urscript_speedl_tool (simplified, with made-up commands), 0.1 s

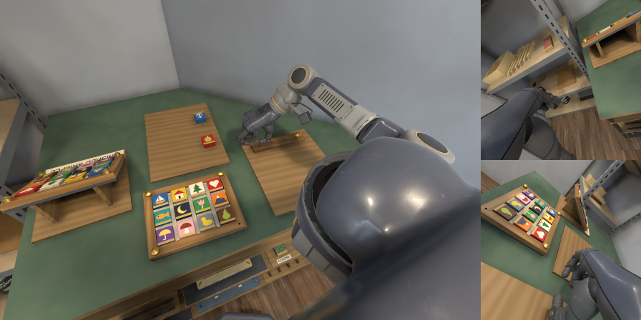R 41 504 502, -8 100 3, -97 -7 -22, 16, tips 17 25 107, 17 69 108, 6 43 73, -10 42 63, -22 40 57. L -482 386 -59, 0 100 0, 68 0 -73, 96, tips 15 12 123, 21 -106 124, 4 -106 125, -13 -107 122, -28 -104 102. Base. Head -43 49. Camera 591, 0 76 66, 100 0 0

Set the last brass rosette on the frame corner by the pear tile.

right: speedl(in_tool([-0.114, -0.257, -0.003, 0.02, -0.04, 0.26]), a=5)
right: rq_move(211)
right: set_thumb([0.000, 0.000, 0.000])
right: set_index([0.000, 0.000, 0.000])
right: set_middle([0.000, 0.000, 0.000])
right: set_ring([0.000, 0.005, 0.011])
right: set_little([-0.001, -0.001, 0.015])
left: speedl(in_tool([0.000, 0.000, 0.000, 0.00, 0.00, 0.00]), a=5)
left: rq_move(0)
left: set_thumb([0.000, 0.000, 0.000])
left: set_index([0.000, 0.000, 0.000])
left: set_middle([0.000, 0.000, 0.000])
left: set_ring([0.000, 0.000, 0.000])
left: set_little([0.000, 0.000, 0.000])
set_base([0.000, 0.000, 0.00])
set_head([0.00, 0.00])
